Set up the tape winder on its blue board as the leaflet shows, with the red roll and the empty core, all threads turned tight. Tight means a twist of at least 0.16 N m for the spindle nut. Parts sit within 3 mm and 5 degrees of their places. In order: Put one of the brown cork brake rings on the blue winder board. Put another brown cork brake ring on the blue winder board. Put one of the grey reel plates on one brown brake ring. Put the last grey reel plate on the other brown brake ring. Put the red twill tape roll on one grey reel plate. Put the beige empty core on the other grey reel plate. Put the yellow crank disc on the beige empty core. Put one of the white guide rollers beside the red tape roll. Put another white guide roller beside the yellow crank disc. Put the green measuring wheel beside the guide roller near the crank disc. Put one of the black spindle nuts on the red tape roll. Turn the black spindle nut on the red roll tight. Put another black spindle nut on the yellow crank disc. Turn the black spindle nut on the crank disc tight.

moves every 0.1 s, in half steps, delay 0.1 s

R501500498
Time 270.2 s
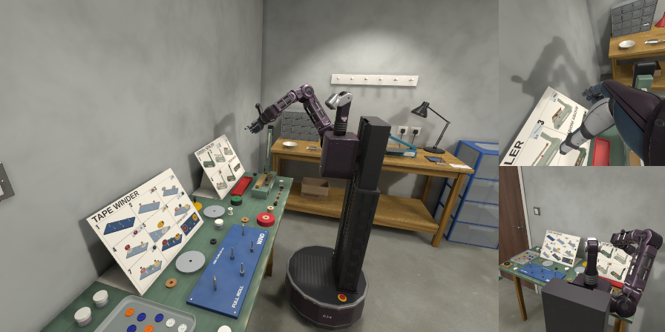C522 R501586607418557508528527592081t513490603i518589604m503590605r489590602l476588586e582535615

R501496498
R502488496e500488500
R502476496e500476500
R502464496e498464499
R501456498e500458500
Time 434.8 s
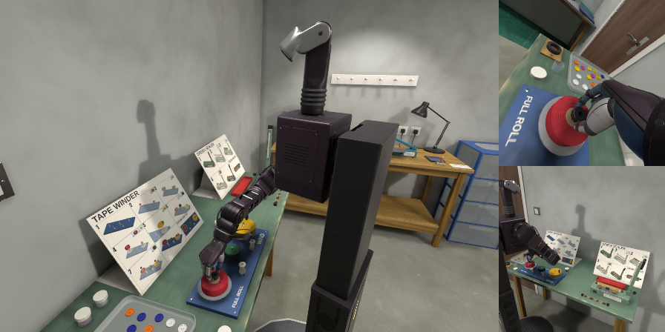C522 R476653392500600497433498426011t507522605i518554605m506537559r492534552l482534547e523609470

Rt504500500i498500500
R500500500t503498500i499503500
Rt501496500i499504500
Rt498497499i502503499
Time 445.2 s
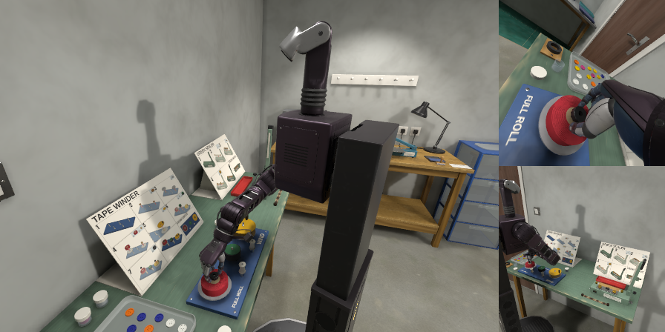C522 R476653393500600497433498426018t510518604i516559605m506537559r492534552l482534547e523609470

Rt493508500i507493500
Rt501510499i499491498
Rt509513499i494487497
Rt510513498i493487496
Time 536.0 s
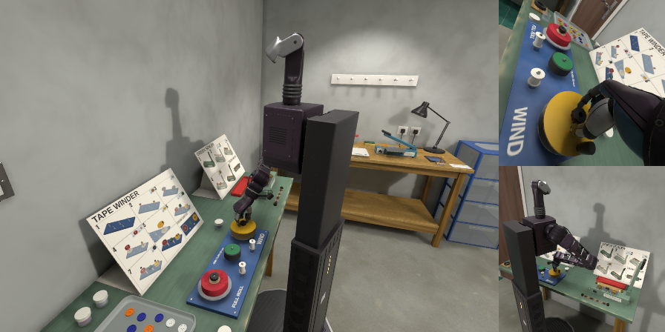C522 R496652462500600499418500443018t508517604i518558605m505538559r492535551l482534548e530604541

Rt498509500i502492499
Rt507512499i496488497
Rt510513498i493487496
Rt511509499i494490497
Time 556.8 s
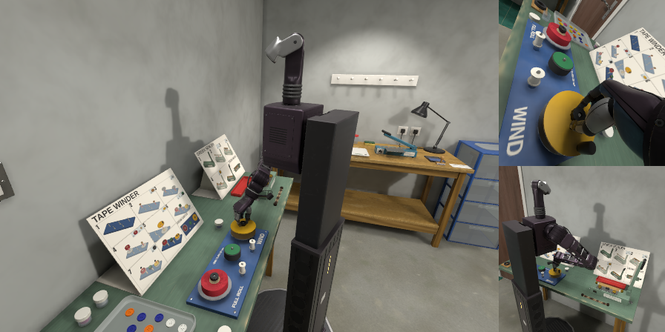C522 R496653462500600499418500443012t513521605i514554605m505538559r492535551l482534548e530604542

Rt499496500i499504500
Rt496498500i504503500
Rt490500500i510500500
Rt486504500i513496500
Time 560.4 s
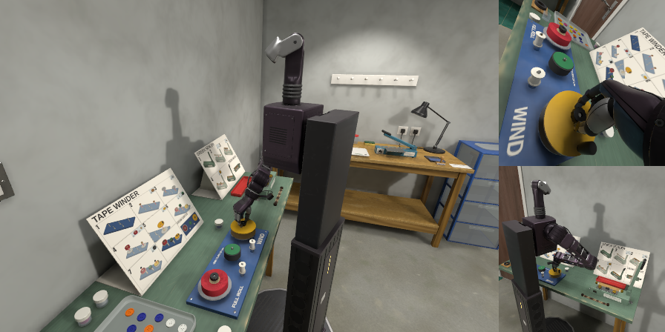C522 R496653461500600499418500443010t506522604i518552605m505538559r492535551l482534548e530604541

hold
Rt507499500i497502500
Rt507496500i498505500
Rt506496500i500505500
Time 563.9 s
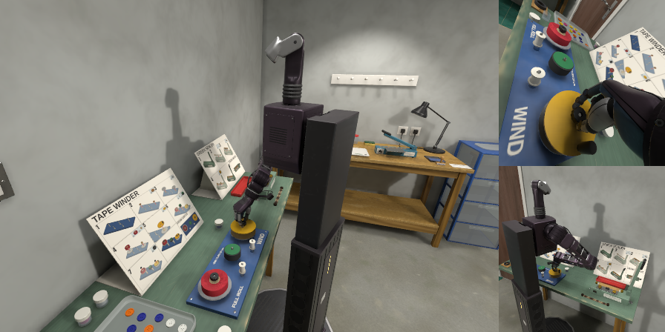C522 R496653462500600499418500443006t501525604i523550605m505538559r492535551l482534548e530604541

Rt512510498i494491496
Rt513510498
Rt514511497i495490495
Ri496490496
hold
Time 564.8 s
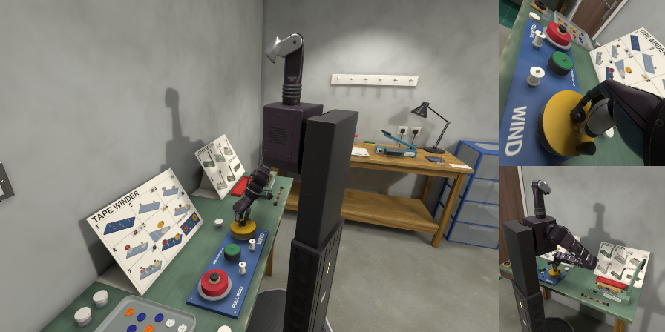C522 R496653462500600499418500443011t504522603i517554605m505538559r492535551l482534548e530604542

Rt504497500i499503500
Rt503498500i498501500
Rt503499500i497501500
Rt499500500i500501500
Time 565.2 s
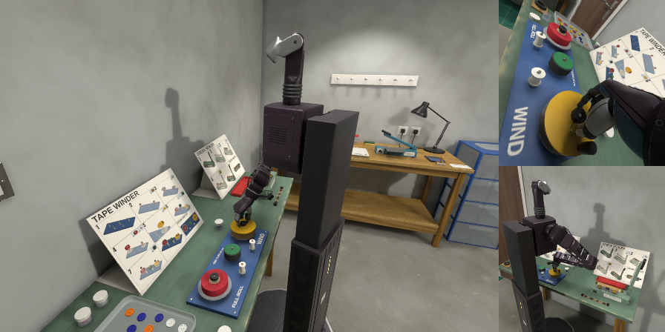C522 R496653462500600499418500443018t510517604i516559605m505538559r492535551l482534548e530604541

Rt501501500i499501500m500499502r500500501
Ri498501500m500499503r500498503l501499502
hold
R498500499500490500500t501499500i499502500r500499503l500500501
R498500499500476500500l500500501
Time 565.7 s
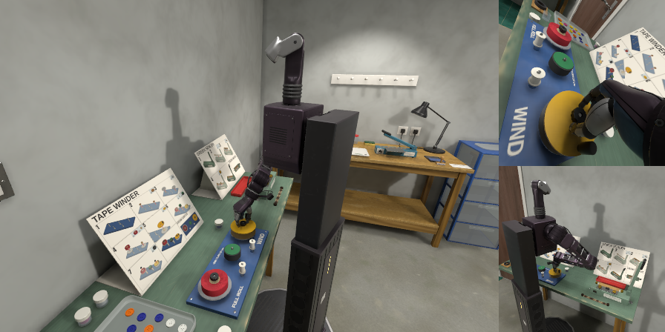C522 R496653462500600499418500443018t512517604i513560605m505536562r492534554l482533549e530604541

R498500499500456500500
R499500497500438500500
R498500499500424500500e411412516
R498500499501418498500e402402503
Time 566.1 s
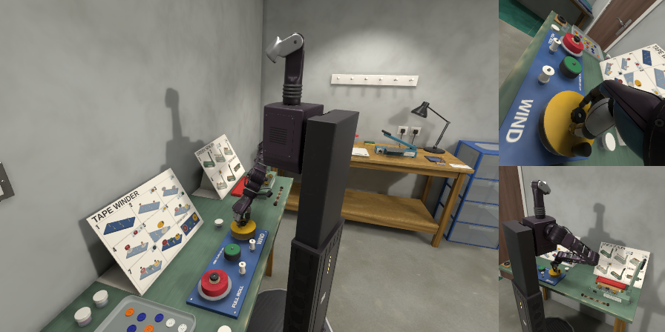C522 R496653461500600500436500423020t512516604i513562605m505537562r492534555l482533550e523597545

R497500501501436498500
R498498499500466500500e461460493
hold
hold
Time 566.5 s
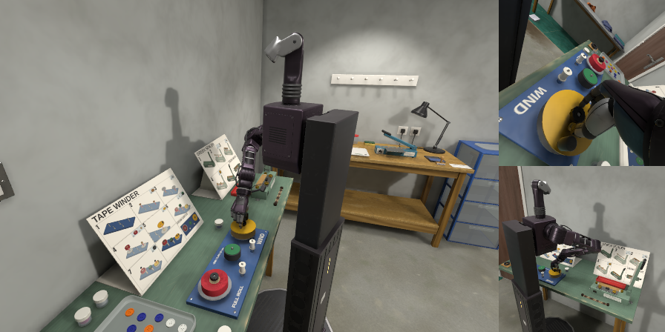C522 R496653461500600500473500404020t512516604i513562605m505537562r492534555l482533550e509583545

hold
Rt500505500i500496500
hold
Ri500496500
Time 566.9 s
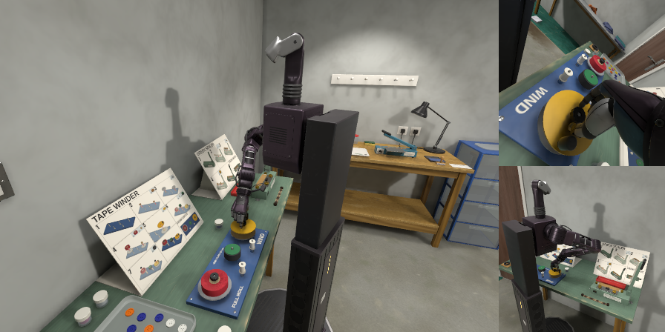C522 R496653462500600500474500403019t512517604i513561605m505537562r492534555l482533550e509583545

Rt500499500i500496500
Ri500496500
Ri500496500
Rt500501500i499499500
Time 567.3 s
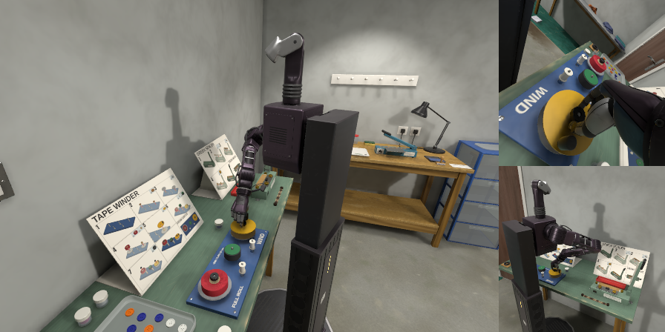C522 R496653462500600500474500404015t512518604i513556605m505537562r492534555l482533550e509583545

Rt501514497i501488496m500500499r500500499l500500499
Rt503527492i504476490m500500497r500500497l500500498
Rt504534486i506469484l501500498
R499500497500502500500m500500497l501500498
R499500497500514500500t504534485i506468483m500500497r500500498l501500498
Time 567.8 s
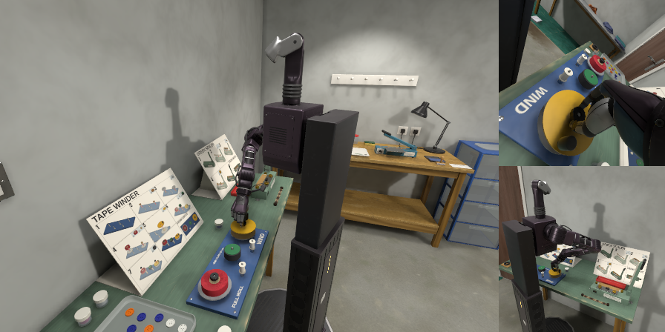C522 R496653462500600500474500404011t513521604i513554605m505537560r492534553l482533549e509583545

R501500498500530500500r500500498
R501500498500538500500m500500497r500500498l500500498
R501500498500538500500
R499500497500526500500t508534485m500500498r500500498l500500498
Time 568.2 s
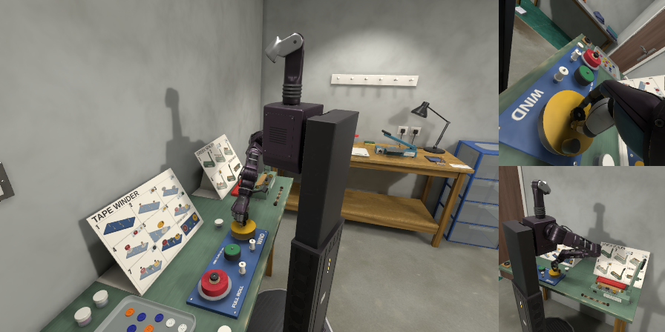C522 R496653462500600500458500409011t509522604i514553605m505537557r492534551l483533547e516589546

Rm500500498r500500498
R498500499
Rt512534485i505469484m500501498r499501498l500501499
hold
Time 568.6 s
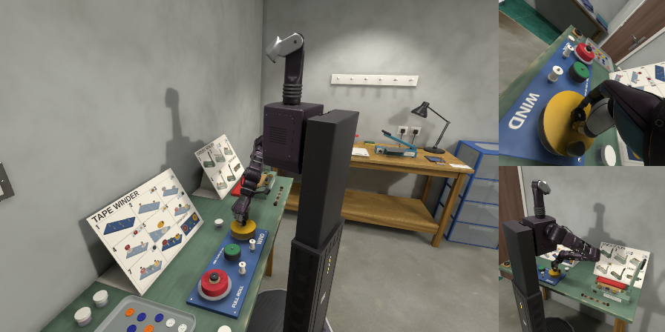C522 R496653461500600500449500414011t507522604i514553605m505537554r492534549l482533544e520594546

R498500499500504500500
R498500499500514500500
R498500499500520500500t513534484i505470484r500501499l500501499
R498500499500524500500
R498500499502520501500
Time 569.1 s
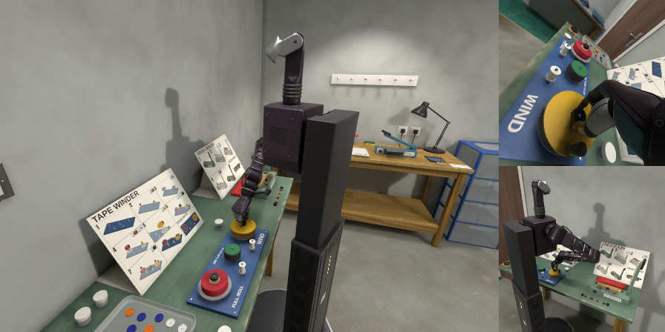C522 R496653461500600500443500418011t507522604i514553605m505538553r491534548l482534544e523596546

hold
hold
Rt514533484r500501500
hold
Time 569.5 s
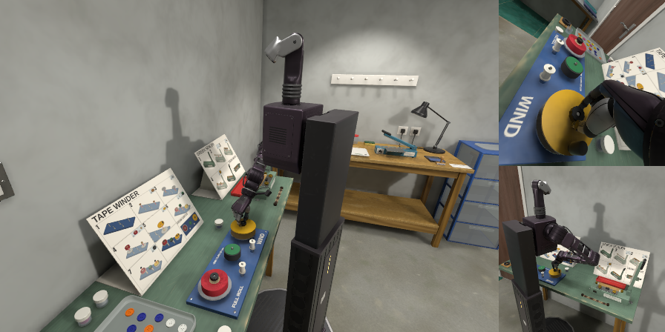C522 R496653462500600500436500423010t509523604i514553605m505538553r492535547l482535543e526599545

R504500495499502497500
R504500495499508497500
R505500494500516500500
R505500494500522500500
R505500494500522500500
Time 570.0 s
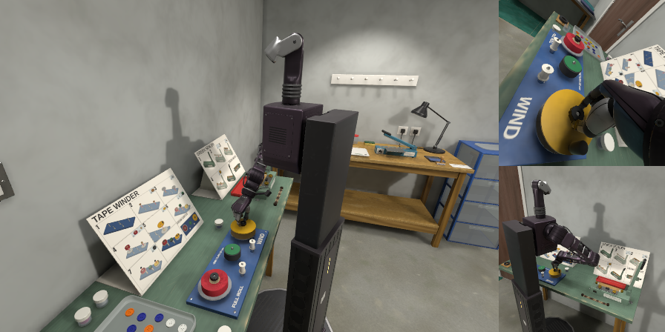C522 R495653462500600500432500427010t509523604i514553605m505538553r492536547l482535543e527600544

R505500494500516500500t515533484
hold
hold
Rt517533484
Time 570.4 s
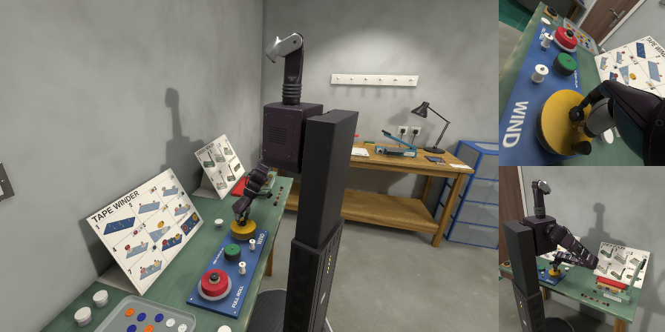C522 R496653462500600500425500434010t508523604i514553605m505538553r492536547l482535543e531603543

hold
R502500496500500500500
Ri506472486
hold
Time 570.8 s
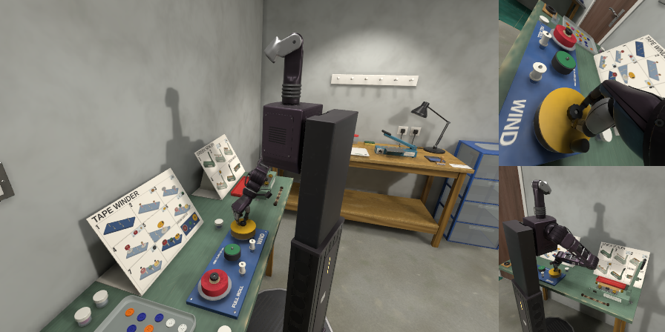C522 R495653463499600501424500435008t513524604i513551604m505538553r492536547l482535543e531603543

hold
Rt510529487i505476488
Rt505514496i502488496
Rt500499500i500501500
Rt500498500i500502500
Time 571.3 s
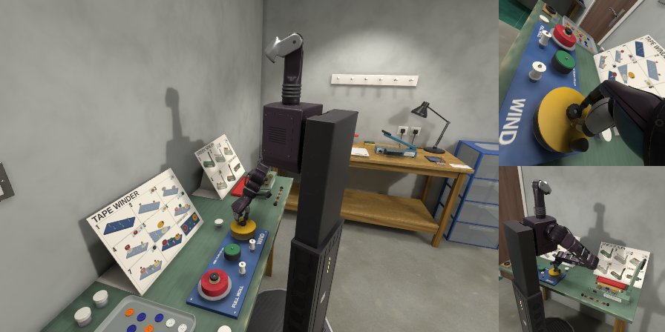C522 R495653463499600501424500435009t513523604i513552605m505538553r492536547l482535543e531603543

Rt502496500i500504500
Rt503490500i500512500m500500502r500499502l500499502
Rt503490500i500513500m500499506r500498505l500499503
Rt501493500i500509500m500499507r500500504l501498503
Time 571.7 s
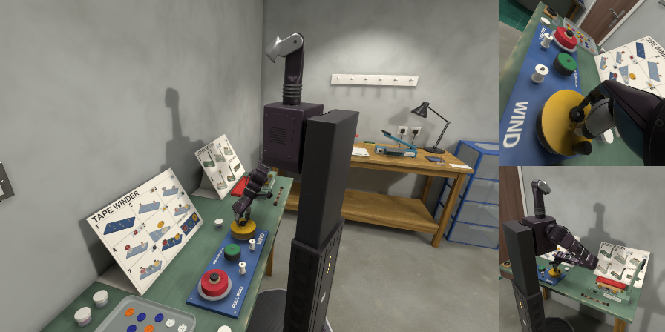C522 R496653462499600500424500435021t513516604i513561605m505538554r492535548l482534544e531603543

Rt499498500i500503500m500499506r500500502l501499504
Rt499501500m500500504r500500502
Rl500500503
R501492498499500497500
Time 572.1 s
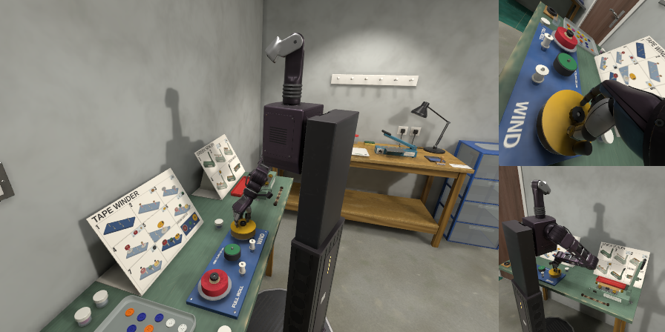C522 R496653462500600500424500435027t513512604i513567605m505536561r492534552l482533548e531603543

R502480496494500493500m500500501r500500502
R502464496489500491500
R499452497486500487500r500500502
R497440501482500483500
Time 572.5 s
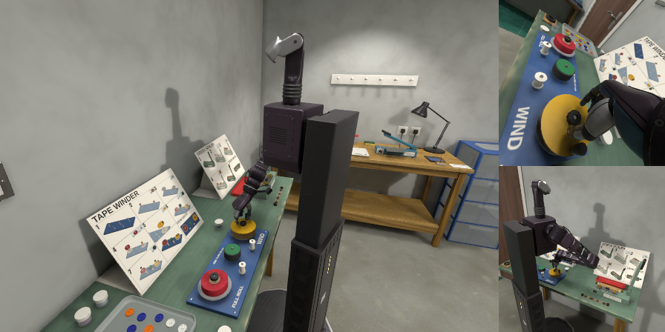C522 R496647461505600494424500435027t513512604i513567605m505536562r492534554l482533550e529600545

R495434502479500479500
R495438502476500480500
R496452500480500482500e486460526
R497466501484500486500
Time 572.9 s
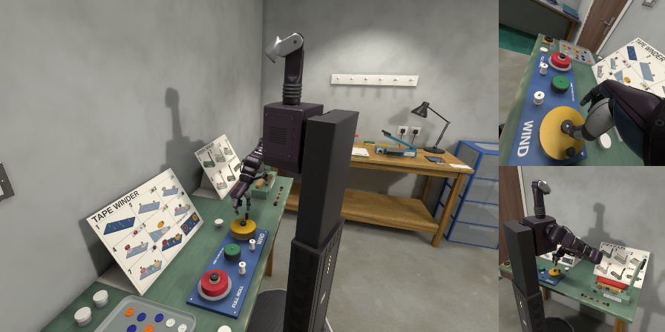C522 R496636462517597481424500434027t513512604i513567605m505536562r492534555l482533550e527595549

R497478501488500488500
R498488499
hold
hold
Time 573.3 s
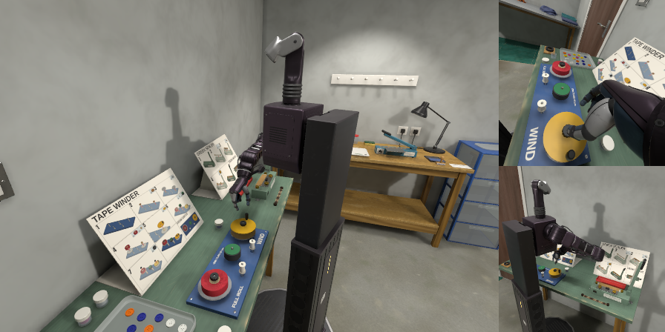C522 R496632462523594474424501434027t513512604i513567605m505536562r492534555l482533550e525590552

hold
hold
hold
hold
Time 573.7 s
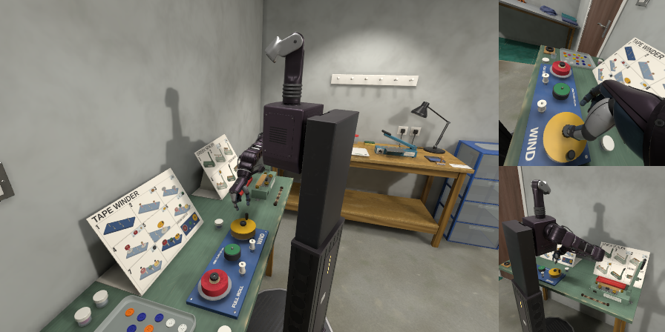C522 R496632462523594474424501434027t513512604i513567605m505536562r492534555l482533550e525590552

hold
hold
hold
hold
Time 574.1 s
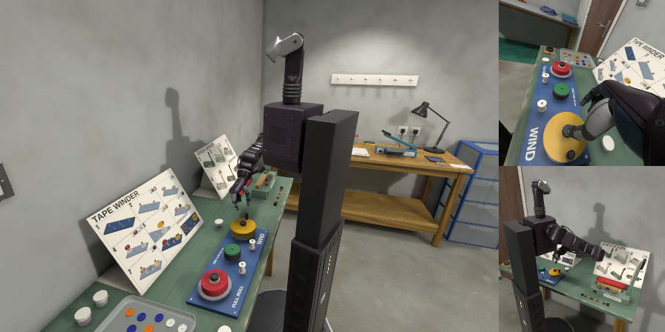C522 R496632462523594474424501434027t513512604i513567605m505536562r492534555l482533550e525590552

done
